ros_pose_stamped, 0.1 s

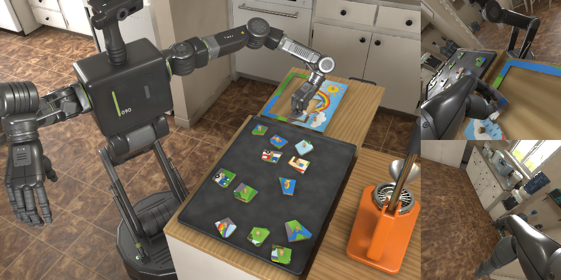R 530 -349 460, 0 0 -100, 92 -39 0, 96, tips 15 -12 123, 21 106 124, 4 106 125, -13 107 122, -28 104 102. L 218 640 20, 0 0 -100, 0 100 0, 4, tips 15 -37 125, 24 -56 125, 6 -58 126, -10 -42 58, -22 -41 53. Base. Camera 1195 -278 1102, -66 32 -68, 51 86 -8
right_pose: {position: {x: 0.5298, y: -0.3490, z: 0.4602}, orientation: {x: -0.833, y: -0.553, z: 0.001, w: 0.000}}
right_gripper: {position: 0.0960}
right_thumb: {thumb_x: 0.0149, thumb_y: -0.0120, thumb_z: 0.1231}
right_index: {index_x: 0.0211, index_y: 0.1056, index_z: 0.1242}
right_middle: {middle_x: 0.0040, middle_y: 0.1063, middle_z: 0.1253}
right_ring: {ring_x: -0.0125, ring_y: 0.1067, ring_z: 0.1216}
right_little: {little_x: -0.0281, little_y: 0.1044, little_z: 0.1022}
left_pose: {position: {x: 0.2184, y: 0.6403, z: 0.0204}, orientation: {x: 0.002, y: 1.000, z: -0.001, w: 0.000}}
left_gripper: {position: 0.0042}
left_thumb: {thumb_x: 0.0154, thumb_y: -0.0375, thumb_z: 0.1247}
left_index: {index_x: 0.0238, index_y: -0.0558, index_z: 0.1251}
left_middle: {middle_x: 0.0062, middle_y: -0.0576, middle_z: 0.1255}
left_ring: {ring_x: -0.0104, ring_y: -0.0425, ring_z: 0.0578}
left_little: {little_x: -0.0217, little_y: -0.0414, little_z: 0.0525}
base: {forward: 0.0000, left: 0.0000, turn_left: 0.000}

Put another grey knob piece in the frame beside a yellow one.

right_pose: {position: {x: 0.5300, y: -0.3489, z: 0.4601}, orientation: {x: -0.833, y: -0.553, z: 0.001, w: 0.001}}
left_pose: {position: {x: 0.2202, y: 0.6396, z: 0.0201}, orientation: {x: 0.002, y: 1.000, z: 0.000, w: 0.001}}
left_gripper: {position: 0.0000}
left_thumb: {thumb_x: 0.0155, thumb_y: -0.0447, thumb_z: 0.1225}
left_index: {index_x: 0.0230, index_y: -0.0517, index_z: 0.1235}
left_middle: {middle_x: 0.0060, middle_y: -0.0527, middle_z: 0.1235}
left_ring: {ring_x: -0.0101, ring_y: -0.0423, ring_z: 0.0579}
left_little: {little_x: -0.0213, little_y: -0.0414, little_z: 0.0524}
base: {forward: 0.0001, left: 0.0000, turn_left: 0.000}
